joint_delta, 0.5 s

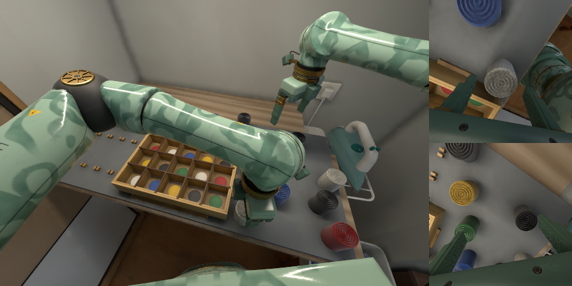R joints 102 49 -92 94 132 -113 57, 505 -275 168, -1 1 -100, 43 -90 -1, 110. L joints 97 -9 -98 108 119 -99 52, 261 -102 92, 0 0 -100, -100 9 0, 72. Torso joints 369. Base. Camera 132 -7 491, 64 -6 -76, -9 -100 0

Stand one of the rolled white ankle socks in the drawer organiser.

L475499483496468508498500
